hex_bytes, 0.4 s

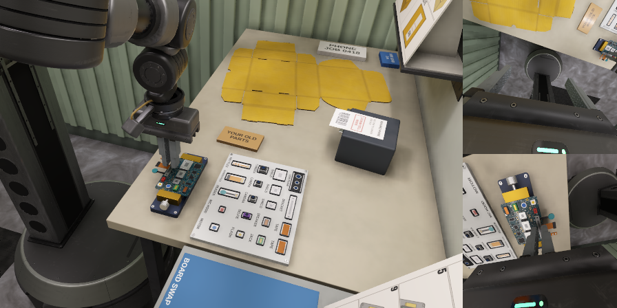R -104 482 539, 0 100 0, -96 0 29, 8. L -88 222 885, 0 100 0, -21 0 -98, 110. Base. Camera 530, 2 65 76, 100 -4 0

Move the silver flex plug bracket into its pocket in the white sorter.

8007FF851800800800EB2800800800800800800000800800800
